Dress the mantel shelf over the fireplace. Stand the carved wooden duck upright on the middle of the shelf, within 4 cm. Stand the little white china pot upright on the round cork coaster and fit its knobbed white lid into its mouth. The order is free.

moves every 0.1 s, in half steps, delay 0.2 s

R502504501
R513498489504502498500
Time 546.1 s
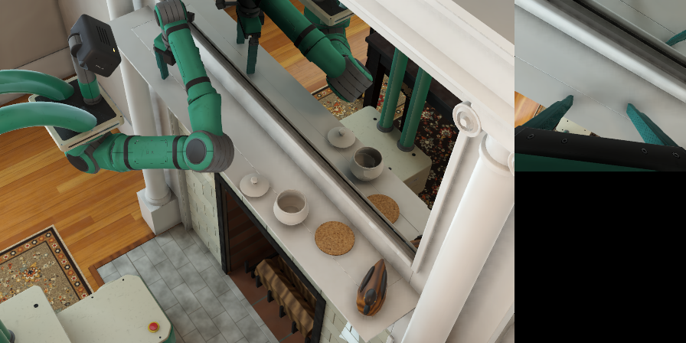C552 R445853609503600507583501444128e472827523

R532488473511504493500e461490433
R554478448520508486500e444502395
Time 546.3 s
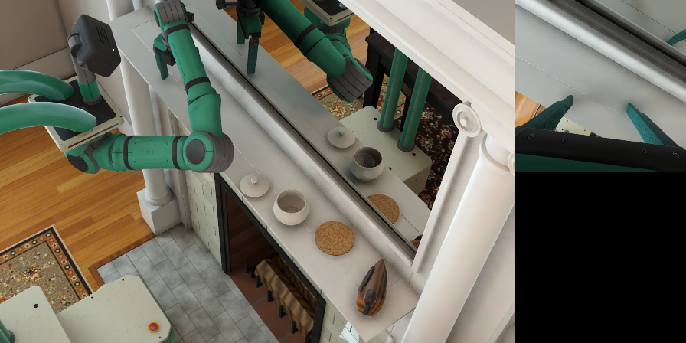C552 R446852607504600509583502444128e471828521

R571470428526512480500e444534386
R583466419527514479500e450556392
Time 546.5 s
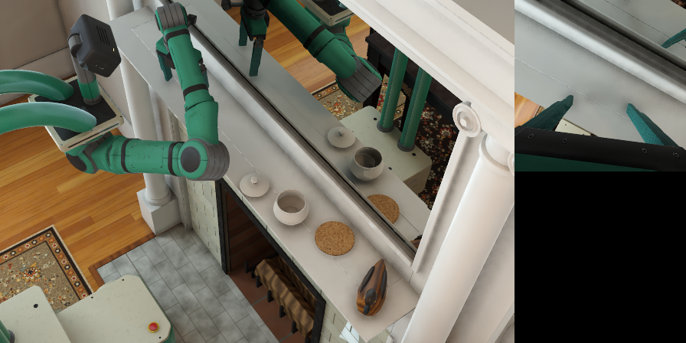C552 R451850602509599515581501442128e466829510

R584464417528512477500e422542384
R585464415526512476500e378516368
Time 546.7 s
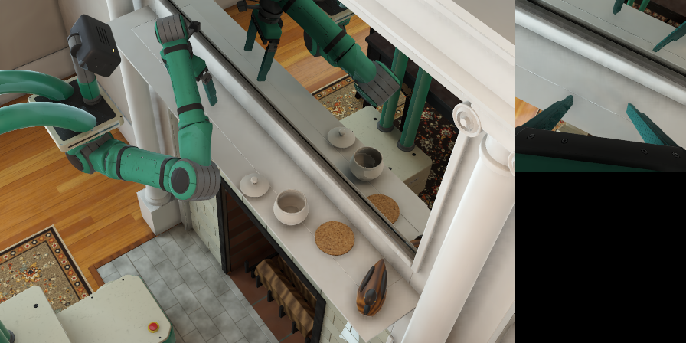C552 R459846593518595524578501438128e461837499

R585460411527514474500e349502371
R587458412528514472500e365520395
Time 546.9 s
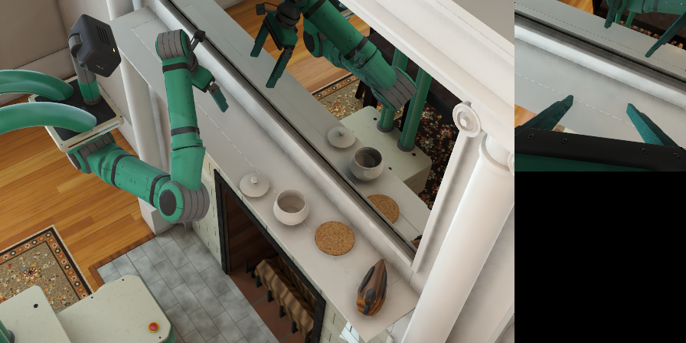C552 R468842583527590533575501434128e450840485

R586458409526514471500e411552427
R587462407526516471500
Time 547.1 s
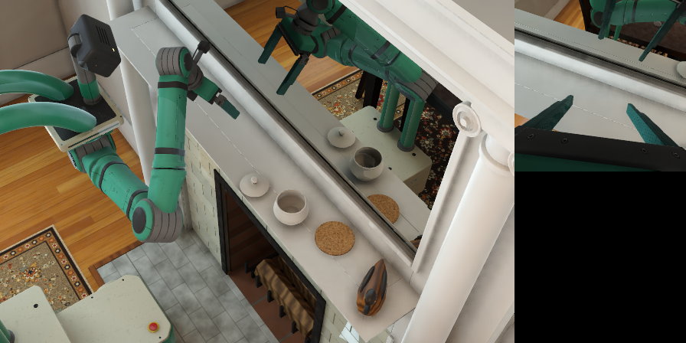C552 R477837573538583541572501431128e435843474

R585466406526516471500
R584472401519520476500
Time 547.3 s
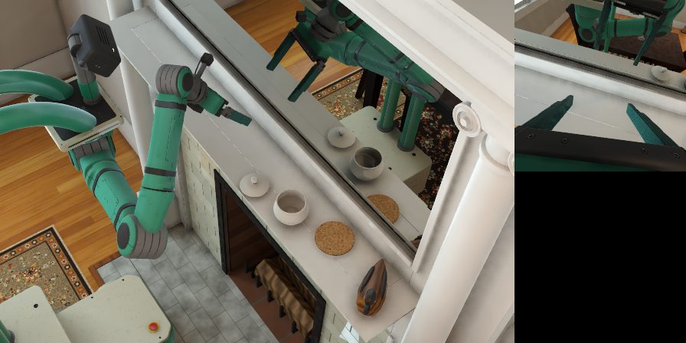C552 R489831560552572547567501426128e430852469

R583480395508528486500
R578488391503534495500
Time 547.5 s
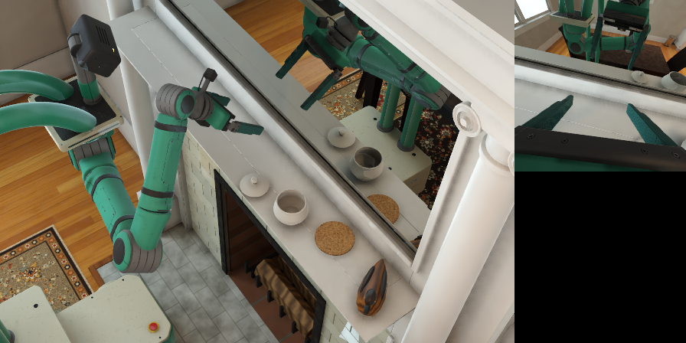C552 R496829551559565548563500422128e427860466

R578494388501536498500
R576498387499536497500
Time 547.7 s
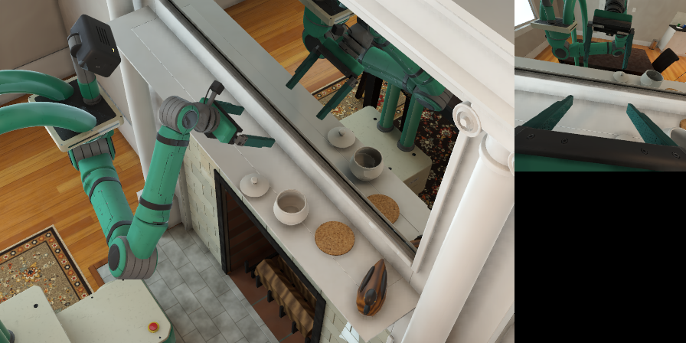C552 R504827539565563541553501415128e423861464

R575500389499538497500
R573500388499538497500
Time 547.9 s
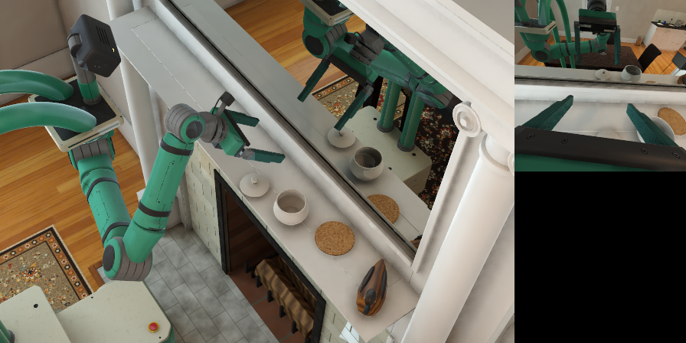C552 R514826522572563530538500408128e421860463

R574500386500536496500
R574500386500536496500
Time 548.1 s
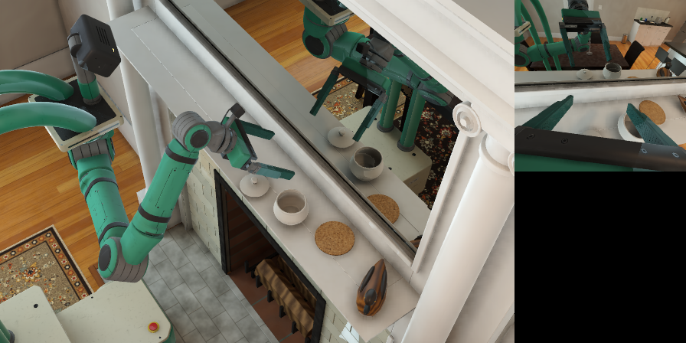C552 R521826510576562520525500403128e419859462

R574500386499538497500e498478503
R572500387498542499500
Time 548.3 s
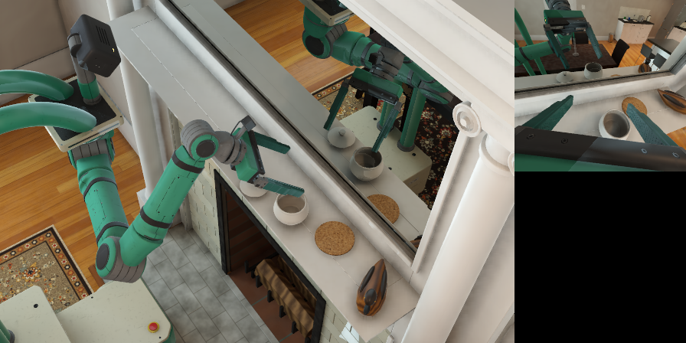C552 R527826500578561513515501401128e418858462

R573504385499548502500
R571504384499552502500
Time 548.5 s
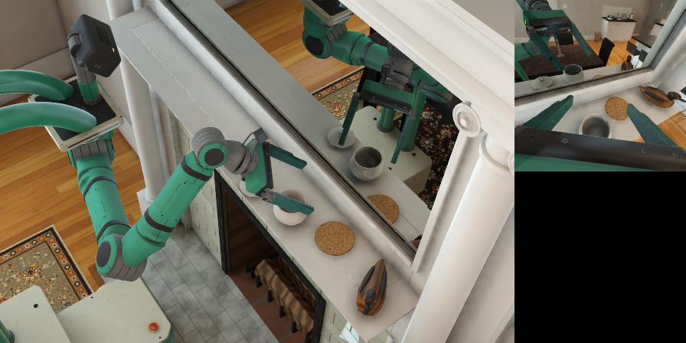C552 R535826486579561501500501400128e420856463

R569504383499554502500
R568504385499554502500
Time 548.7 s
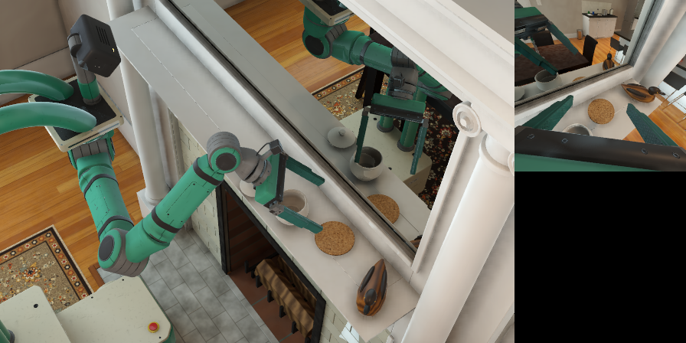C552 R544826470576562482477501403128e422851465

R569506387499554502500e558462539
R570514390499554502500e571468549
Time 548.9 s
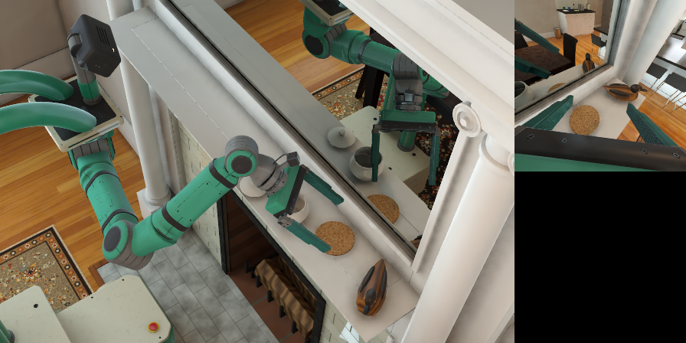C552 R551826456570563467458500409128e427846468

R570524397499554502500
R560524415499548502500
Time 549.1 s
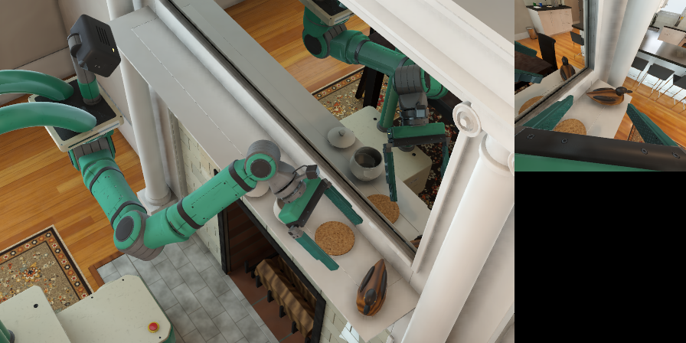C552 R558828443562564455441500420128e436844474

R546524441500536500500
R528516468498524499500
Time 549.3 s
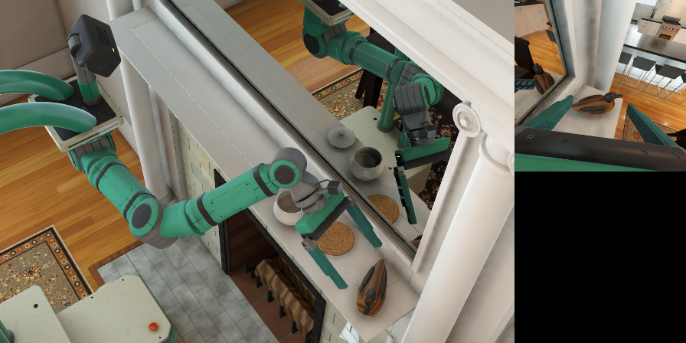C552 R564831434553565446428500430128e445840482

R515506490
hold
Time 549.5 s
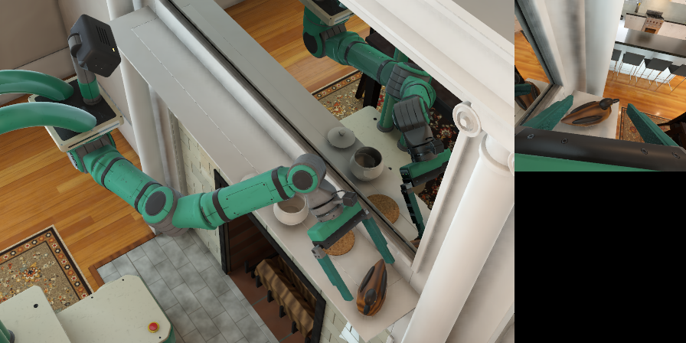C552 R565833431549565442424500435128e450839486

hold
hold
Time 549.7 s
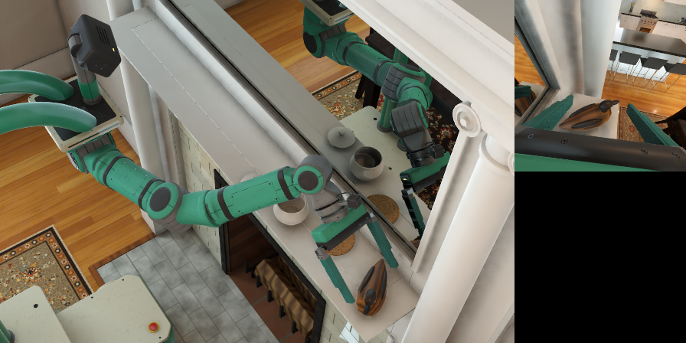C552 R566832431549565442423500436128e451838487

hold
hold
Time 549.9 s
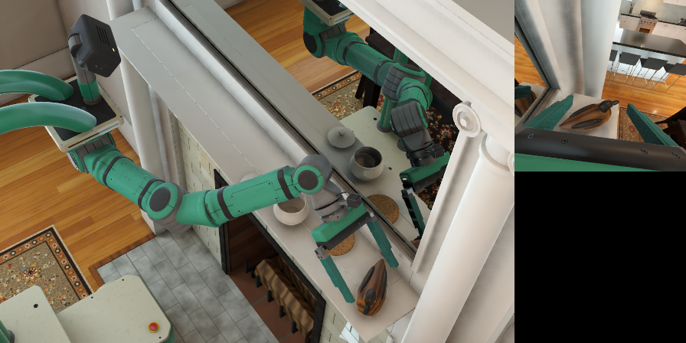C552 R566832431549564441423500436128e451838487

R506504506
R506506506
hold
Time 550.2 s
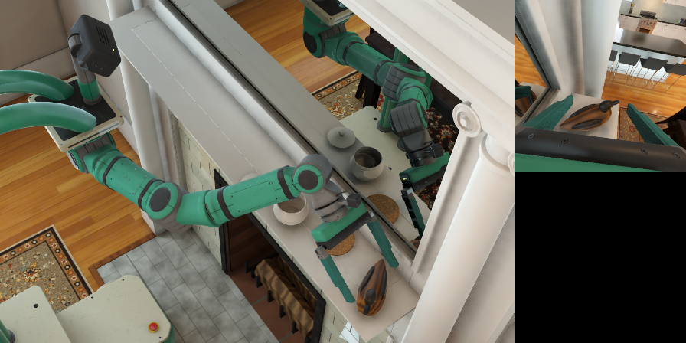C552 R566832432549564441423500436128e451838487

hold
R503502502
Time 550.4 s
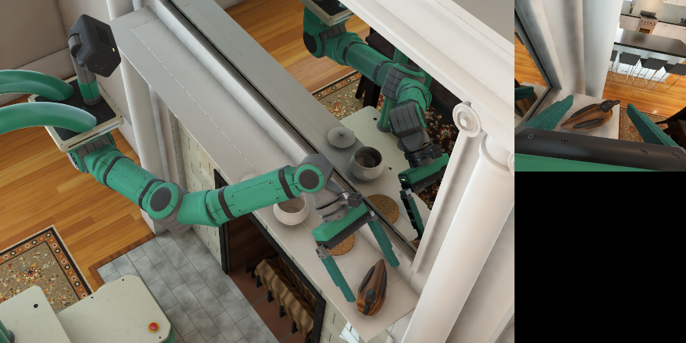C552 R566833432549564441423500436128e451839487

hold
R508518498500502500500
R516540493500504500500
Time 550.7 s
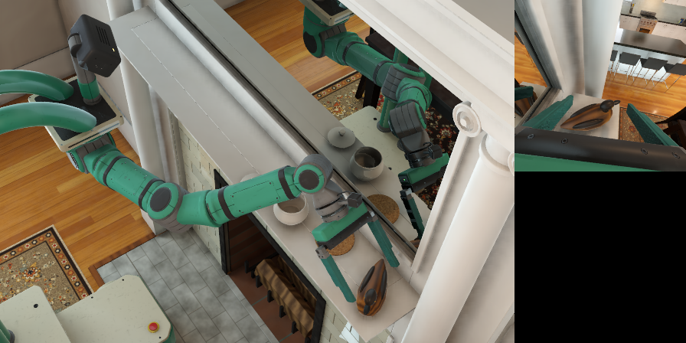C552 R566833432549564441423500436128e451839487

R521554489
R521556492
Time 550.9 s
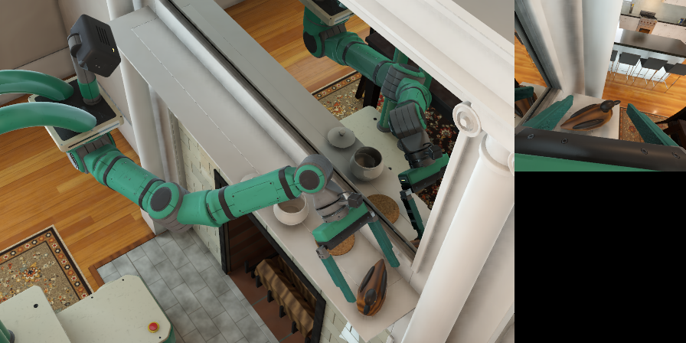C552 R568836431548564441422500437128e452840487

R517548494
R509536501
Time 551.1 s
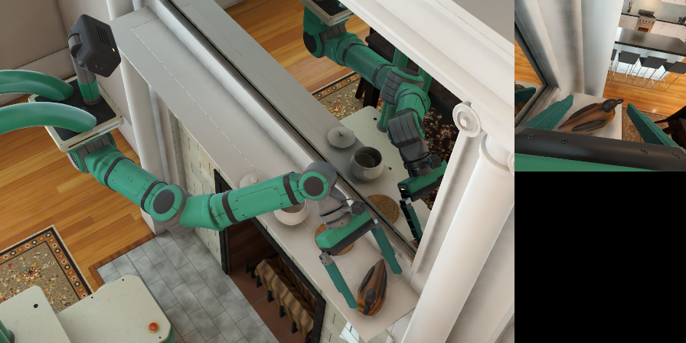C552 R569841430548565441422500437128e453844487

R494522510
R481510524
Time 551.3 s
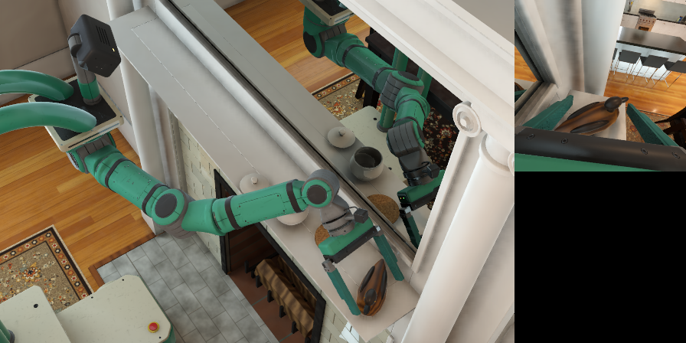C552 R571846429548564441422500437128e453846486

R468504530
R460504532
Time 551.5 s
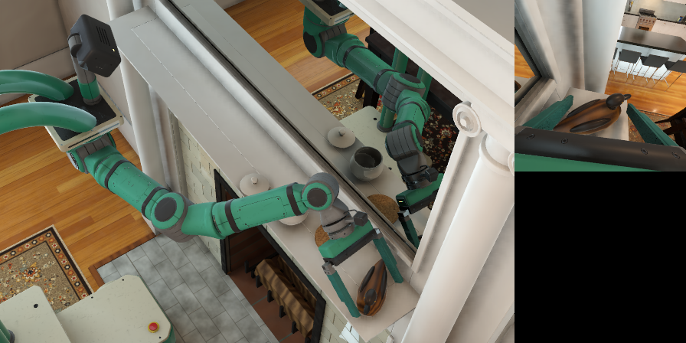C552 R569847432548564440422500437128e450848483

R451504524
R448504518
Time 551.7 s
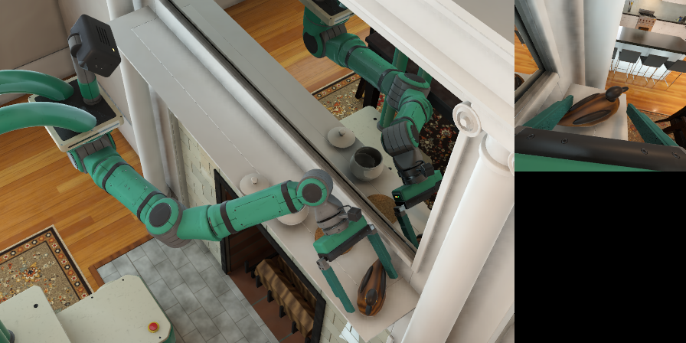C552 R565847434548564440422500437128e446849479

R445502507
R447502499
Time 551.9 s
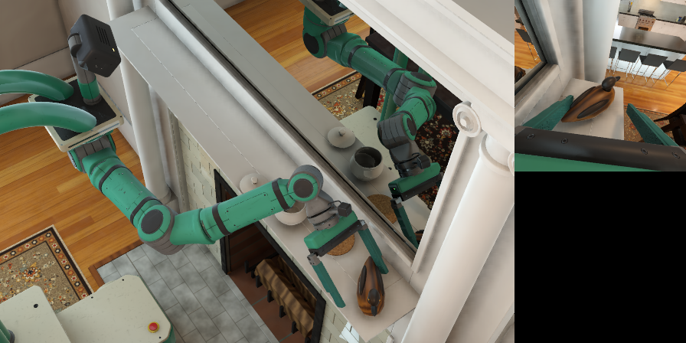C552 R560847437549564440422500437128e441850475

R464504498e463504476
R487504499
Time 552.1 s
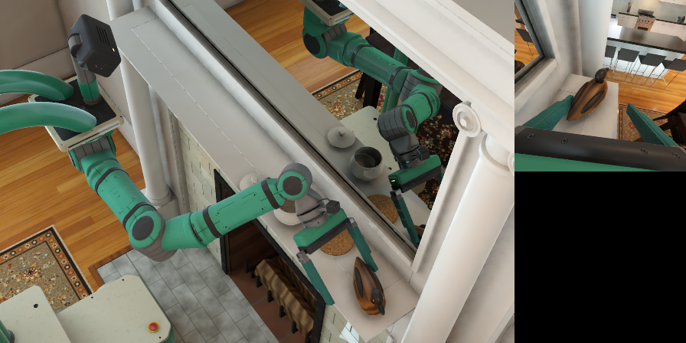C552 R553847437549564440422500437128e436852472

hold
R502502501
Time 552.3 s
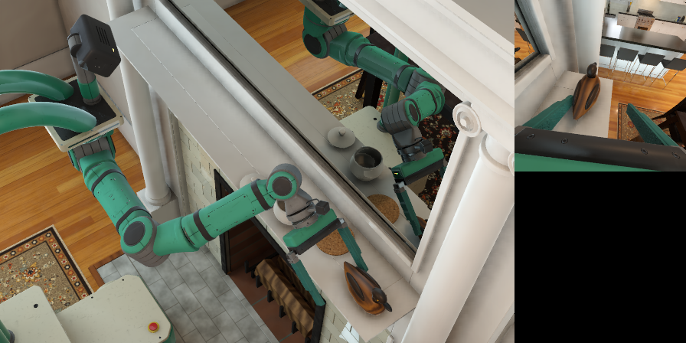C552 R550847437549564441422500437128e434853471

hold
R506502501
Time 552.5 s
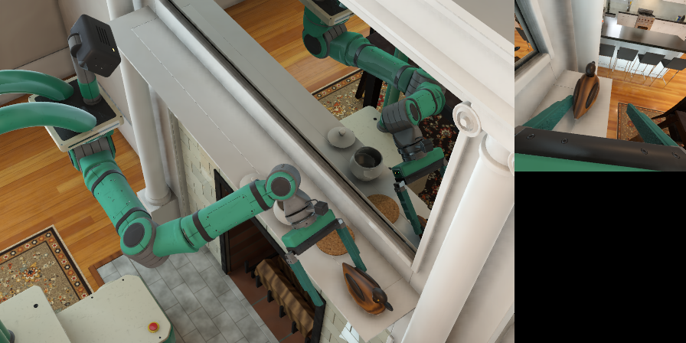C552 R550847437548564441422500437128e434853471

R525504501500502500500
R548508498
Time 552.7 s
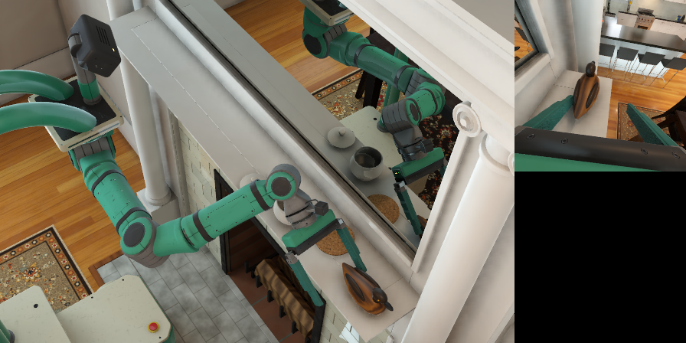C552 R550847437548564441422500437128e435852471

R564514489498504499500
R566516479497504498500
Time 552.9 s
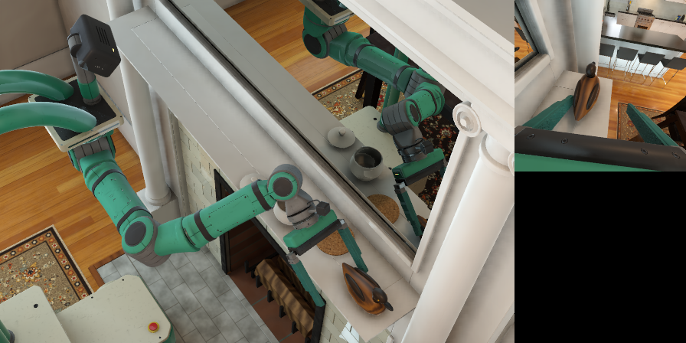C552 R554848437548565440422500438128e439852474

R553514480
R533510483498502499500
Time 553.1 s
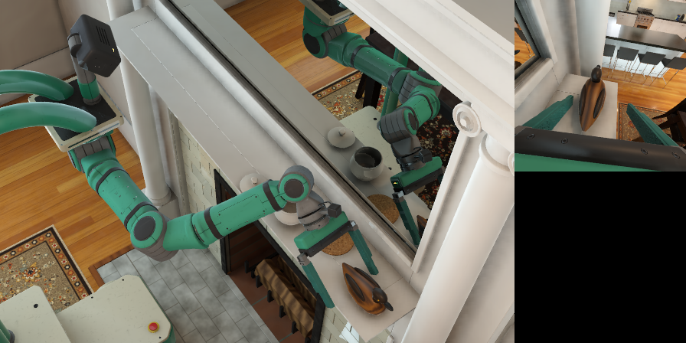C552 R561849435547564439421500439128e445851478

R517506491
hold
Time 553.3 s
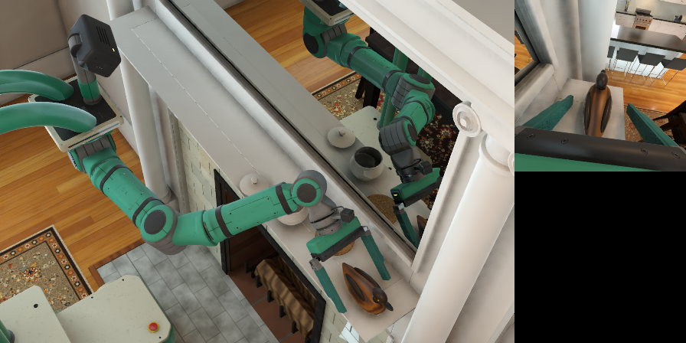C552 R565850432547564439421500439128e448850481

hold
hold
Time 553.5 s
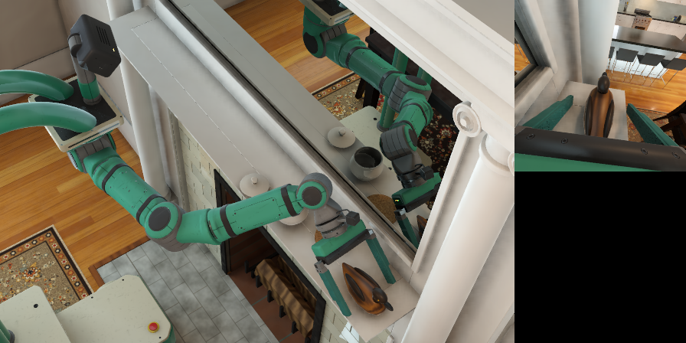C552 R566850431547563438420500440128e448850481

R503502502
R503502502500500500460
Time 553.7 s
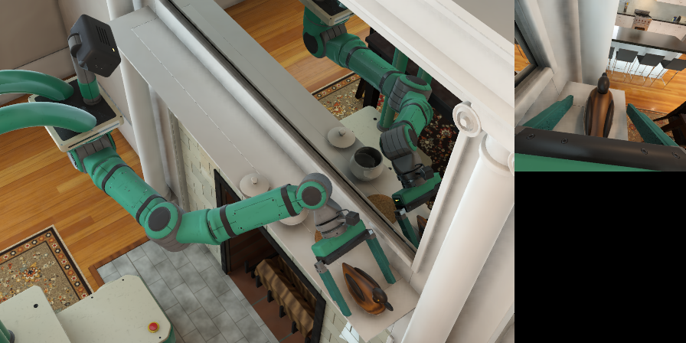C552 R566850432547563438420500440128e448851481

R503502502500500500460
R502504501500500500460
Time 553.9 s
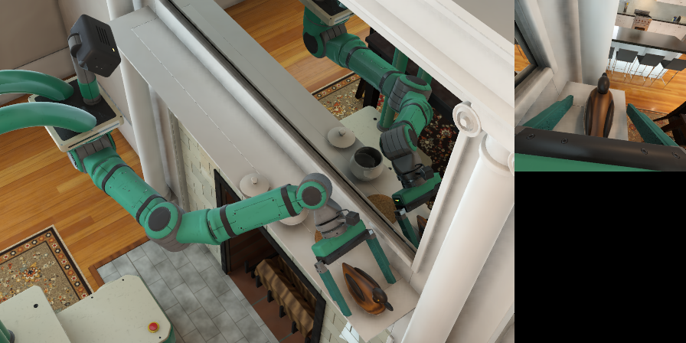C552 R567850432547563438420500440107e448850481

R502504501500500500460
R502502501500500500460
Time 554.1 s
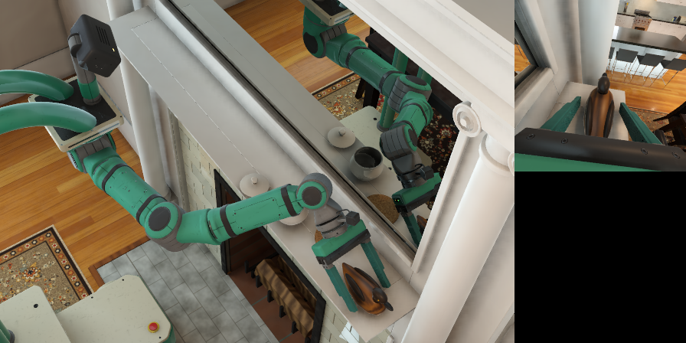C552 R567850432547563438420500440083e448850481

R502502501500500500490
R502502501500500500490
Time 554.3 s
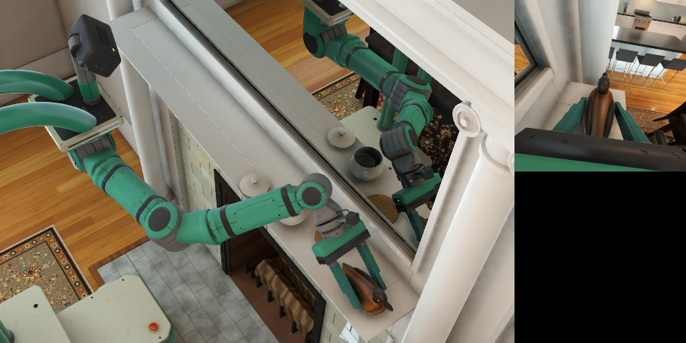C552 R567850431547563438420500440067e448851481

R502502501500500500490
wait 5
R502482504
R502460504
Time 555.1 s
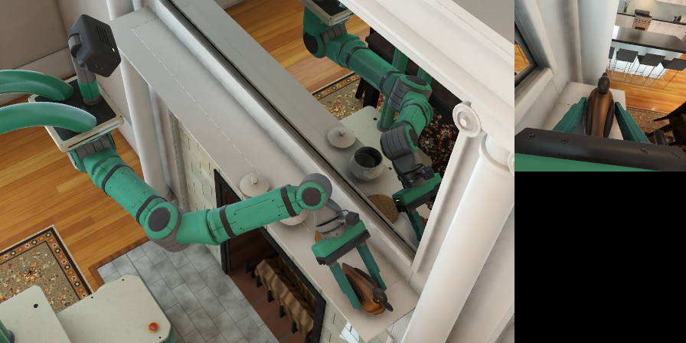C552 R567850431547563439420500440067e448851481

R502454504
R502460501
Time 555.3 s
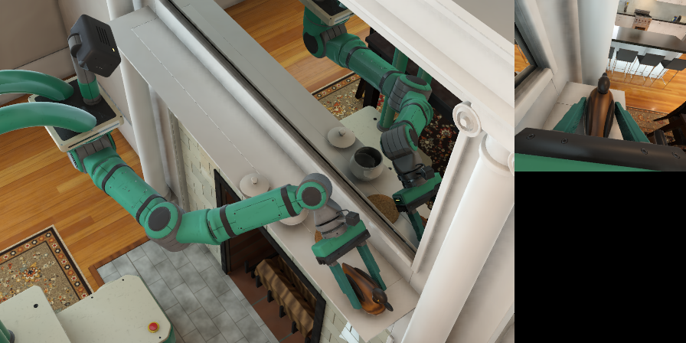C552 R567846432547563439420500440067e449848482

R502476501
hold
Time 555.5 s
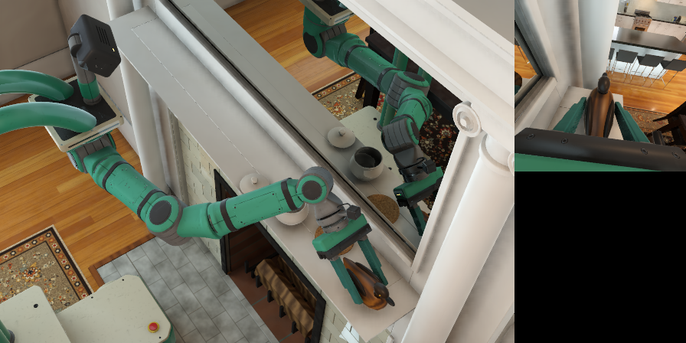C552 R567843432547564439420500440067e450844484

hold
hold
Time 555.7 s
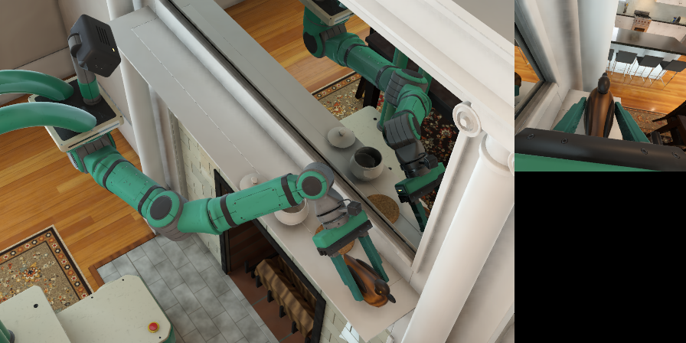C552 R567840432547563439420500440067e450844485

hold
hold
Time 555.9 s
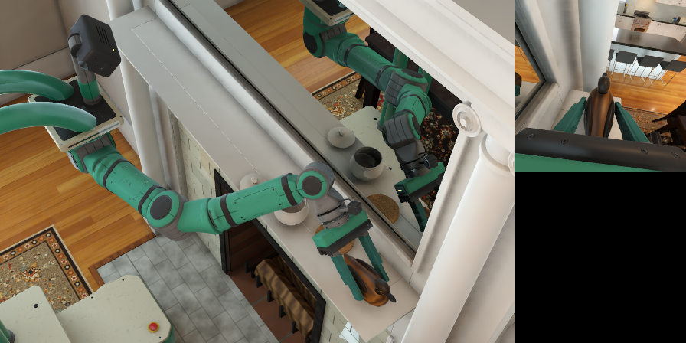C552 R567840431547563439420500440067e450844485

hold
R502502501
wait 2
R501476505500494500500
R495452516500488500500
R474448548500480500500
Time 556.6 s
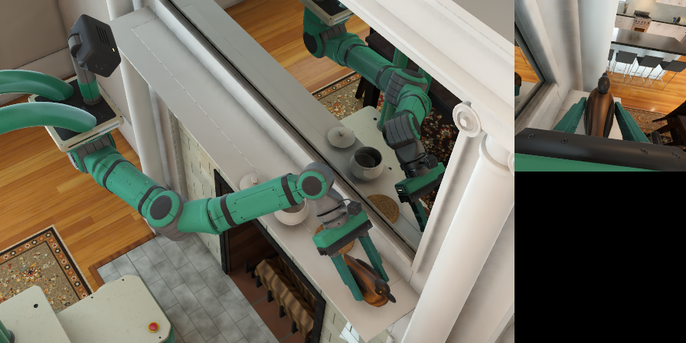C552 R567840431547563439421500439067e450843485

R455460580498474499500
R439478599500472500500
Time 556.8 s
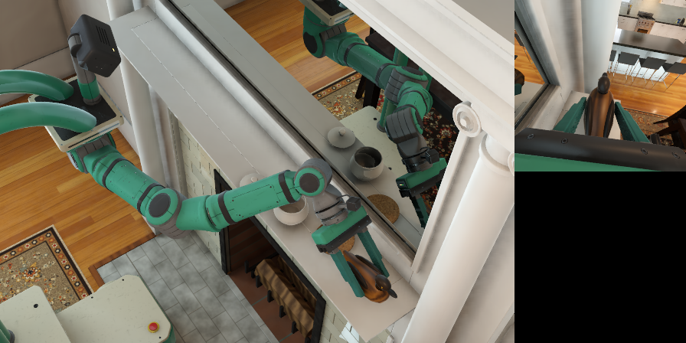C552 R565833434551563442424501434067e447840483

R436496608501472503500e433520449
R435504610501472503500
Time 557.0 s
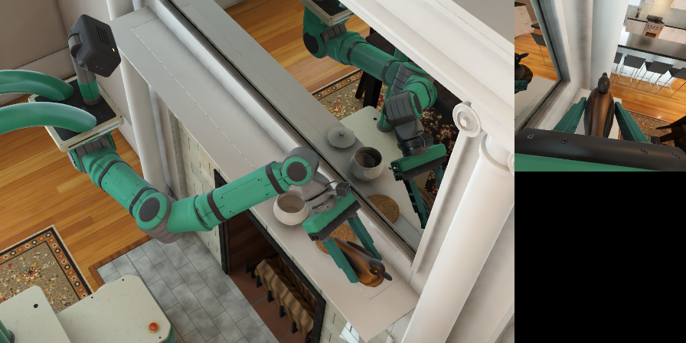C552 R559829444557562447432500427067e439842476

R435506610502472501500
R432504611502470501500
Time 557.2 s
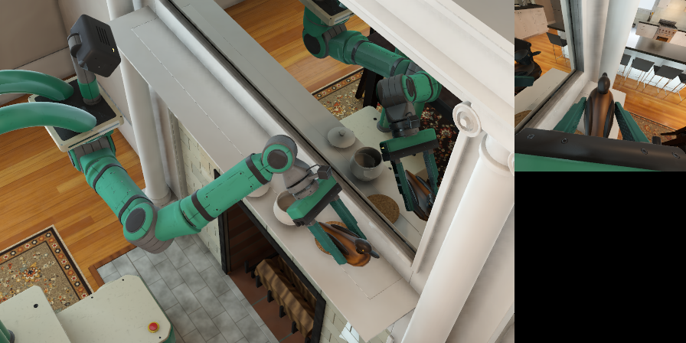C552 R550829459564562454442500419067e433846472

R434504612501470503500
R434504612502470504500
